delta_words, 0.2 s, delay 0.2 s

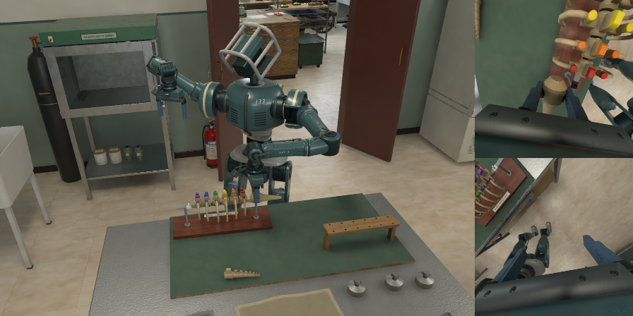R -315 665 1608, 0 100 0, -93 0 36, 110. L 44 897 1279, 1 100 0, -13 0 99, 42. Base. Camera 1079, -2 49 87, 100 3 0

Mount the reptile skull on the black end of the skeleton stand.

R right 0 L left 2 away 13 tipaway 0 close 10
